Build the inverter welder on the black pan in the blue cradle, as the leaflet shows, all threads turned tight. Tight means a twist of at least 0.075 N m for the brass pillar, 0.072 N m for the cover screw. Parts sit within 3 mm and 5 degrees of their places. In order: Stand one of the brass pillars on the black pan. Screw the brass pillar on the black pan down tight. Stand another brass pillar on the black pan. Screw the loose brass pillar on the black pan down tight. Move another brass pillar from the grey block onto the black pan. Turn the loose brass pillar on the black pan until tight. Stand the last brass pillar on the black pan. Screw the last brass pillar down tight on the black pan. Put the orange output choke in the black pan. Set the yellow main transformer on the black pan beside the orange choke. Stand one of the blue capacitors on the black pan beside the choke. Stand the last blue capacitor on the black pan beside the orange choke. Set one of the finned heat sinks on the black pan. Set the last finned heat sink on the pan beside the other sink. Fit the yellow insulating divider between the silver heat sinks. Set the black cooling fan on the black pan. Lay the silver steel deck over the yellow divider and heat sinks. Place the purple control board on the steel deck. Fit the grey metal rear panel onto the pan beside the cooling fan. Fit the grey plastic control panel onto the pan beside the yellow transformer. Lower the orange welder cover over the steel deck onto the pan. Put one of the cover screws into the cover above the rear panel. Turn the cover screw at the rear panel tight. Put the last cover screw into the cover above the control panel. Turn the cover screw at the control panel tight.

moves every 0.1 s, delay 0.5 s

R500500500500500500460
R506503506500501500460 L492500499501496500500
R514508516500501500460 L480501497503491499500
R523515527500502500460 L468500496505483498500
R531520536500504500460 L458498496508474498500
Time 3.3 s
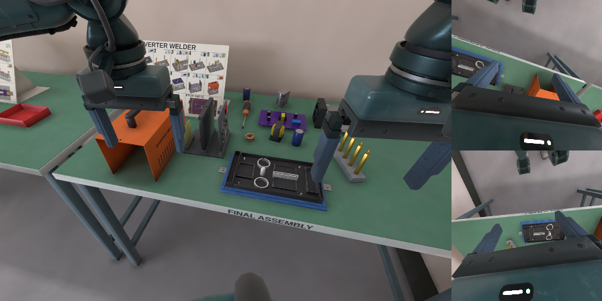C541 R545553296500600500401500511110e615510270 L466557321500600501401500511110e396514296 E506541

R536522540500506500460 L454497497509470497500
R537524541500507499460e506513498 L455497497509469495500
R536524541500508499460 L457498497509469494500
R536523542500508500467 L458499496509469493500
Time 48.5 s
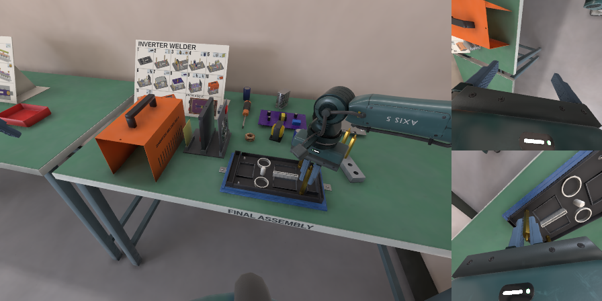C541 R553606342499600499435500576012e604535289 L406559311506590543473542414110e366550236 E506541

R501501500499553499500
R501501499499554499500e498494501
R501501499499554499500
R501501499499554499500
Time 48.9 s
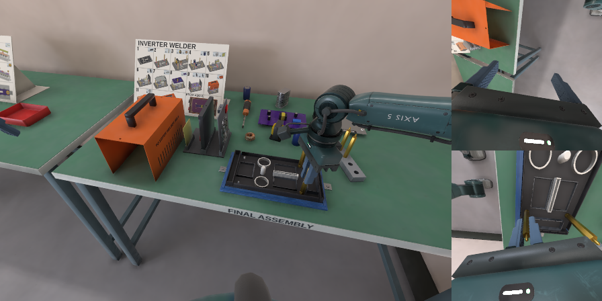C541 R553605342499600499511501599012e604534289 L406558311506590543473542414110e366550236 E506541

R500501499500554500500
R500501499500553500500
R500501499500553499500
R500501499500554499500
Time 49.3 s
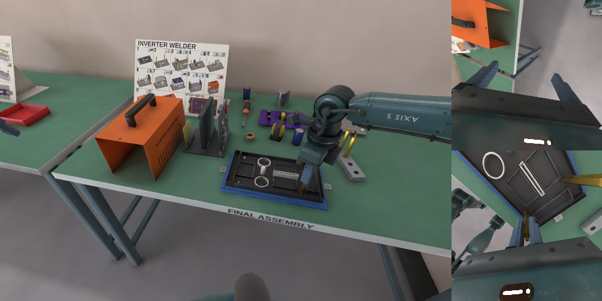C541 R554606342500600499580501560012e604533289 L406559311506590543473543414110e366550236 E506541

R500501499500554500500e498494501
R500501499500553499500
R499501499499553499500
R499501499499554500500
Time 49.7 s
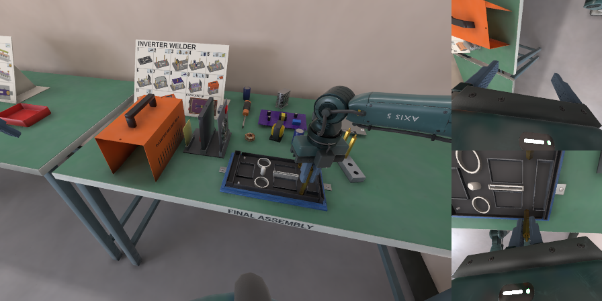C541 R554606342499600499599500484012e604532289 L406559311506590543473542414110e366550236 E506541

R499501499499554499500
R499501500499553499500
R499501500499549500510
R499501500500531500508
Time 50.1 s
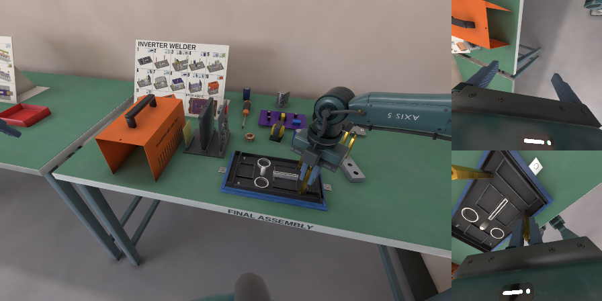C541 R554606342500600500556500417012e603531290 L406559311506590543473543414110e366550236 E506541

hold
R500500500499502500500
R500500500499496500500
R500500500500475500500e499497500
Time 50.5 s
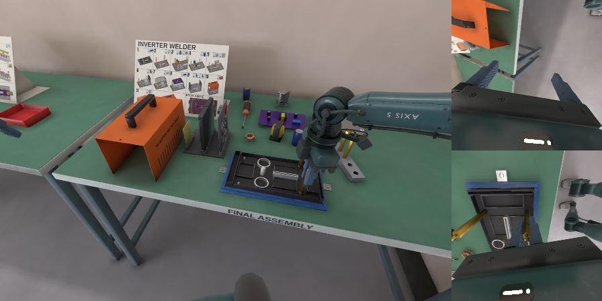C541 R554606342500600499480499402012e603530290 L406559311506590543473542414110e366550236 E506541

R500499500500454500500
R500499500500444501500
R500501500500442501500
R500501500500443501500
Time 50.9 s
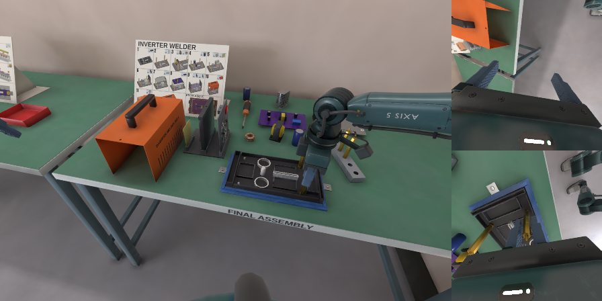C541 R554606342500600499462499408020e602530290 L406559311506590543473542414110e366550236 E506541

R500500500500443500500
R500500500500442500500
R500500500500442501500e500500500
R500500500500442501500
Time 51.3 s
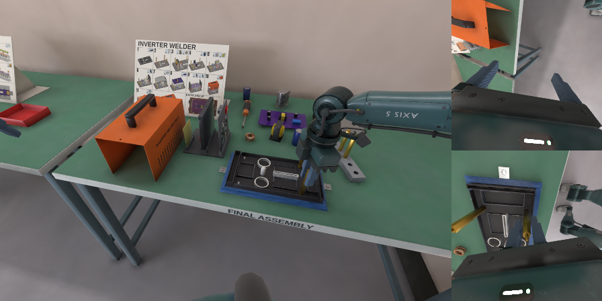C541 R554606342500600499529499404020e603531290 L406559311506590543473542414110e366550236 E506541

R500499500500443501500
R500500500500442501500
R500500501500442501500
R500501500500442500500
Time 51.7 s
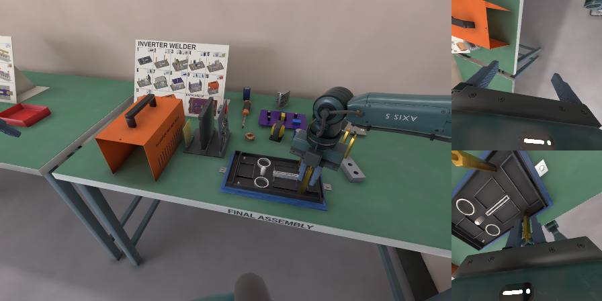C541 R554606342500600499592499460020e603532290 L406559311506590543473542414110e366550236 E506541

R500500500500443500500e501499499
R500500500500443501500
R500500500500442501500
R500500500500442501500
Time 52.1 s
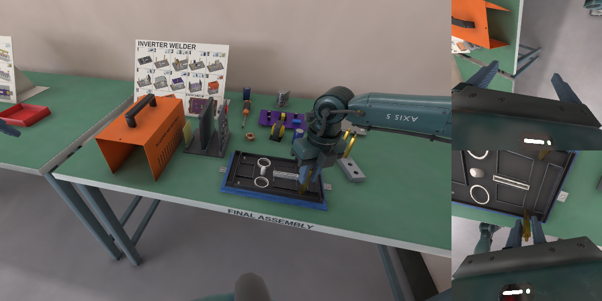C541 R553606342499600499589501545020e604534289 L406559311506590543473542414110e366550236 E506541

R500500500500442501500
R500500500500442501500
R500500500500442500500e500500500
R500500500500442500500
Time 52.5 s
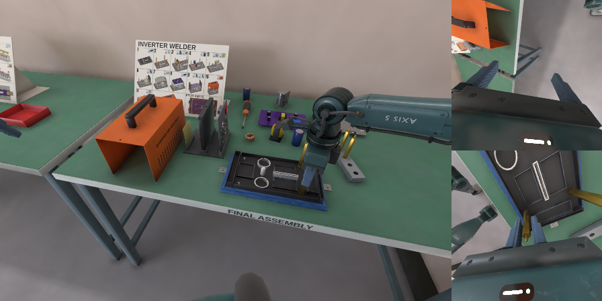C541 R553606342500600499534501594020e604534290 L406559311506590543473543414110e366550236 E506541

R500500500500442501500
R500500500500443501500
R500500500500446500500
R500500500500467500500
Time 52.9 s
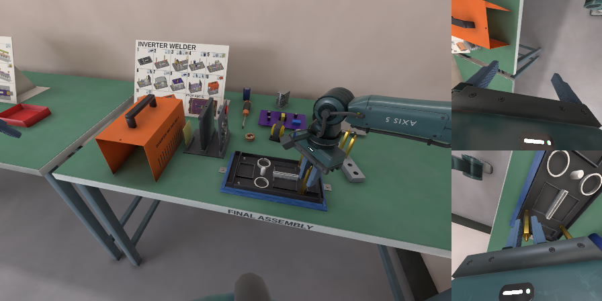C541 R553606342499600499441501580020e604536289 L406559311506590543473542414110e366550236 E506541

R500500500500488500500
hold
hold
R500500500500501500489
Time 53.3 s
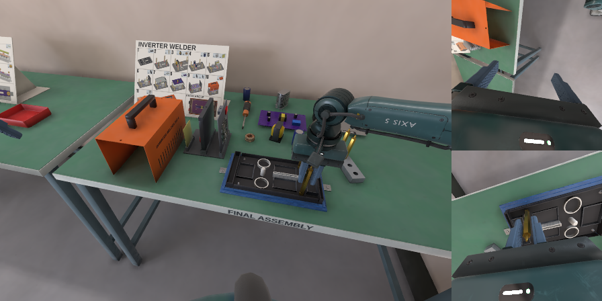C541 R553607342499600499400499507020e604537289 L406560311506590543473542414110e366550236 E506541

hold
R500500500500500500500
hold
R500500500500504500500
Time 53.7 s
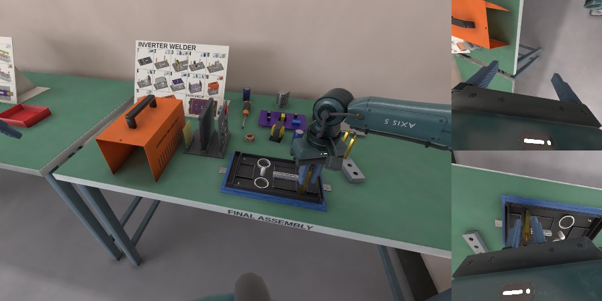C541 R554607342500600499401500487020e604538289 L406560311506590543473542414110e366550236 E506541

R500500500500524500500e499495500
R500500500500546500500
R500500500500555499500
R500500500500557499500 L500499500501500500500
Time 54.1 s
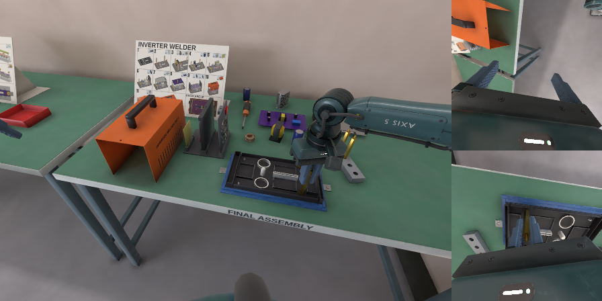C541 R554607342500600499401500487012e604538289 L406560311506590543473542414110e366550236 E506541

R500500500500558499500 L500500500
R500500500500558499500
R500500500500558499500e499497501
R500500500500558499500
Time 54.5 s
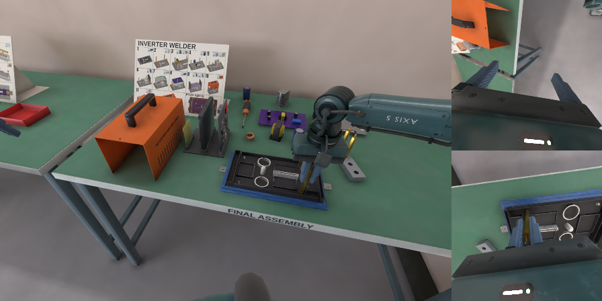C541 R554605342500600499405500533012e604535289 L406558311506590542473542414110e366550236 E506541

R500500500499557499500
R500500500499557499500e498497501
R500500500500558499500
R500500500500558500500
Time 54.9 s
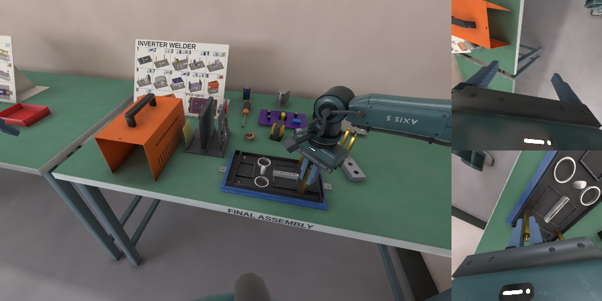C541 R553606342499600499464500593012e604535289 L406558311506590543473543414110e366550236 E506541

R500500500499558500500e498495501
R500500500499558499500
R500500500500558499500
R500500500500558500500
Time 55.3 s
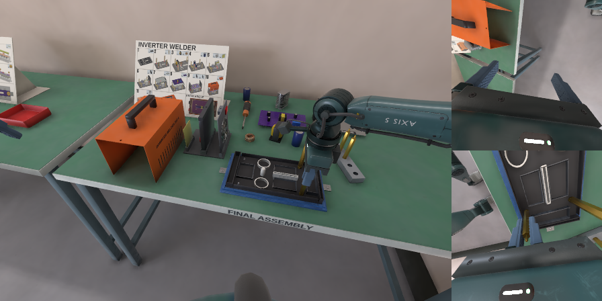C541 R553606342500600499548501587012e604535289 L406559311506590543473543414110e366550236 E506541

R500500500500557500500
R500500500500557499500
R500500500500558499500e498495501
R500500500500558499500
